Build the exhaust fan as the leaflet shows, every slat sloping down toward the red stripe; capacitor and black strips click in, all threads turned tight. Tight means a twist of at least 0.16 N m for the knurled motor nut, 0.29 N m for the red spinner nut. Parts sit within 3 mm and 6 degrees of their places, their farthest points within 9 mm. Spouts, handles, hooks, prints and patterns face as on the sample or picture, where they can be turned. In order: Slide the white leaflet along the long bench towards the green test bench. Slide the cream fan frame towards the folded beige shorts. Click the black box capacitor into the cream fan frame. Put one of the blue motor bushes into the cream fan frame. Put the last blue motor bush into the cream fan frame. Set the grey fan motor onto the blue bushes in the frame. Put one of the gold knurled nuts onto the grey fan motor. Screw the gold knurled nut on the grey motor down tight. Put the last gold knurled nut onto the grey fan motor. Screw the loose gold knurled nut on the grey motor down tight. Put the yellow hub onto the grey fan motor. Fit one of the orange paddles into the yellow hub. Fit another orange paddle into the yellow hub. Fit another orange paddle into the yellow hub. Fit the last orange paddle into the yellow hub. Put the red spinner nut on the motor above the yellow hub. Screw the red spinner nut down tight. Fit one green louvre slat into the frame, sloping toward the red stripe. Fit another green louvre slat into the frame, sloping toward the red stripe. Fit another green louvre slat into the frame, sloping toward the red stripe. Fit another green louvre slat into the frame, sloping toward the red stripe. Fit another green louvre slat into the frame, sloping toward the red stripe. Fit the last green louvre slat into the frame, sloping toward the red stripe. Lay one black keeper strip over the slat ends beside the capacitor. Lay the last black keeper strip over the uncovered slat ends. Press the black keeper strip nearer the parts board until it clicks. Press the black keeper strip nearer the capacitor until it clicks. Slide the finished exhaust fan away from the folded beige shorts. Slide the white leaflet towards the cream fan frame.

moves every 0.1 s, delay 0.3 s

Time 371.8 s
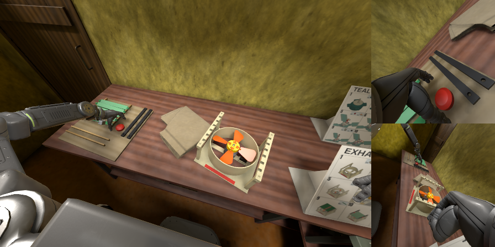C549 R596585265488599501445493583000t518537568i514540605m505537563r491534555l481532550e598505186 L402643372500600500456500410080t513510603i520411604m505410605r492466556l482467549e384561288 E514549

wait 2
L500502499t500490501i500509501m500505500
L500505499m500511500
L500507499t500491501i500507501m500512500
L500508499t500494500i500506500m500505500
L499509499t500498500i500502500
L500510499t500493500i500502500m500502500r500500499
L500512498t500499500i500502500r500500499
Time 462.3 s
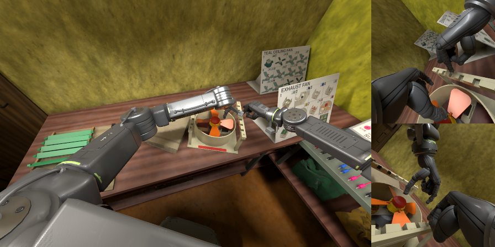C549 R569615362469585543450447569000t518537568i515540605m505536563r492534556l482532550e614572259 L551616365510599514444517419040t513497605i513425605m505464562r492466556l482467550e461582317 E514549

R499502499 L499530498e504510495
L498526499
L498522499
L498514500
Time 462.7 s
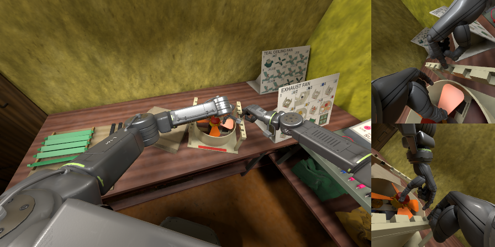C549 R569619362469585543450447569000t518537568i515540605m505536563r492534556l482532550e613576259 L552625366510599514444517419040t513497605i513425605m505464562r492466556l482467550e463587314 E514549

hold
hold
L499500499
Ri500498499
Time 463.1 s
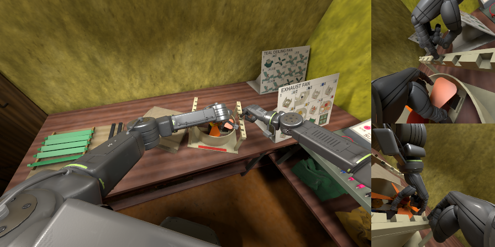C549 R569619362469585543450447569000t518537568i515541605m505536563r492534556l482532550e613576259 L552633366510598514444517419040t513497605i513425605m505464562r492466556l482467550e464589313 E514549

hold
R499503499
R499506499
R499507499i500497499
hold
